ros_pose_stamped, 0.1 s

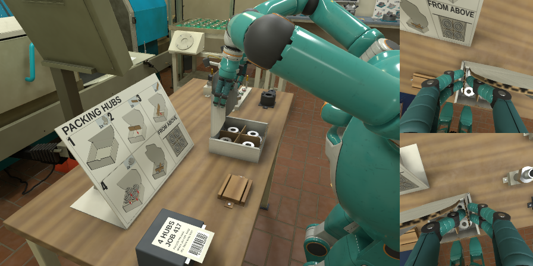R 501 -138 1063, 17 -3 -98, -20 -98 0, 3, tips 0 -9 145, 12 10 147, -12 12 147. L 501 18 1063, 18 3 -98, 16 -99 0, 4, tips 0 8 145, 12 -12 148, -12 -12 147. Base. Camera 274 778 1422, 31 -79 -52, -93 -37 1
right_pose: {position: {x: 0.5007, y: -0.1376, z: 1.0627}, orientation: {x: 0.991, y: -0.098, z: 0.087, w: 0.007}}
right_gripper: {position: 0.0033}
right_thumb: {thumb_x: 0.0000, thumb_y: -0.0092, thumb_z: 0.1453}
right_index: {index_x: 0.0115, index_y: 0.0100, index_z: 0.1469}
right_middle: {middle_x: -0.0115, middle_y: 0.0124, middle_z: 0.1473}
left_pose: {position: {x: 0.5010, y: 0.0179, z: 1.0634}, orientation: {x: -0.993, y: -0.079, z: -0.092, w: 0.006}}
left_gripper: {position: 0.0036}
left_thumb: {thumb_x: 0.0000, thumb_y: 0.0085, thumb_z: 0.1449}
left_index: {index_x: 0.0115, index_y: -0.0120, index_z: 0.1476}
left_middle: {middle_x: -0.0115, middle_y: -0.0125, middle_z: 0.1469}
base: {forward: 0.0000, left: 0.0000, turn_left: 0.000}

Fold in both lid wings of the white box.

right_pose: {position: {x: 0.5011, y: -0.1384, z: 1.0887}, orientation: {x: 0.992, y: -0.088, z: 0.089, w: 0.005}}
right_gripper: {position: 0.0199}
right_thumb: {thumb_x: 0.0000, thumb_y: -0.0212, thumb_z: 0.1452}
right_index: {index_x: 0.0115, index_y: 0.0220, index_z: 0.1459}
right_middle: {middle_x: -0.0115, middle_y: 0.0224, middle_z: 0.1462}
left_pose: {position: {x: 0.5010, y: 0.0178, z: 1.0884}, orientation: {x: -0.994, y: -0.066, z: -0.092, w: 0.004}}
left_gripper: {position: 0.0195}
left_thumb: {thumb_x: 0.0000, thumb_y: 0.0205, thumb_z: 0.1449}
left_index: {index_x: 0.0115, index_y: -0.0220, index_z: 0.1466}
left_middle: {middle_x: -0.0115, middle_y: -0.0225, middle_z: 0.1459}
base: {forward: 0.0000, left: 0.0001, turn_left: 0.000}
